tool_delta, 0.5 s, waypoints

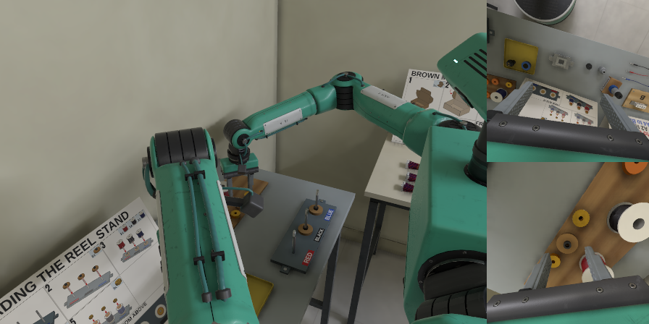R -36 771 1002, 0 100 0, -96 0 -29, 55. L -86 476 420, 0 100 0, -37 0 -93, 110. Base. Camera 1644, -2 55 83, 100 3 0

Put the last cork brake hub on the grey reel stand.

R500499551500500500500 L500500500 B500500500
